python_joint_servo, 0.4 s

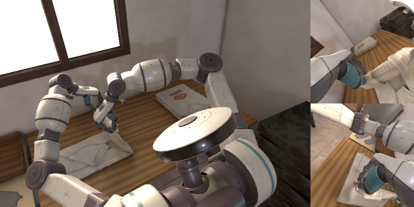R joints 152 25 -100 103 114 -61 -8, 647 108 222, 0 -21 -98, 14 97 -21, 0, tips 21 42 153, 31 59 154, 8 60 154. L joints 115 30 -50 72 101 -89 -43, 864 107 224, 0 -12 -99, -11 99 -12, 1, tips 22 -45 153, 32 -67 155, 6 -66 154. Torso joints 281. Base. Camera -186 318 962, 71 -40 -58, -52 -86 -3
right.servo_j([2.653, 0.430, -1.747, 1.792, 1.996, -1.071, -0.131])
right.gripper.move(0.000)
right.move_thumb(0.021, 0.042, 0.153)
right.move_index(0.031, 0.059, 0.154)
right.move_middle(0.008, 0.060, 0.154)
left.servo_j([2.011, 0.532, -0.873, 1.254, 1.764, -1.545, -0.747])
left.gripper.move(0.001)
left.move_thumb(0.022, -0.045, 0.153)
left.move_index(0.032, -0.067, 0.155)
left.move_middle(0.006, -0.066, 0.154)
torso.move(0.281)
base.move(0.000, 0.000, 0.000)

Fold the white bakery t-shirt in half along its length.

right.servo_j([2.651, 0.293, -1.759, 1.719, 1.981, -1.063, -0.081])
right.move_thumb(0.026, 0.075, 0.140)
right.move_index(0.028, 0.040, 0.144)
right.move_middle(0.007, 0.050, 0.148)
left.servo_j([1.974, 0.609, -0.843, 1.255, 1.801, -1.572, -0.819])
left.gripper.move(0.000)
left.move_thumb(0.025, -0.078, 0.139)
left.move_index(0.029, -0.046, 0.145)
left.move_middle(0.007, -0.056, 0.149)
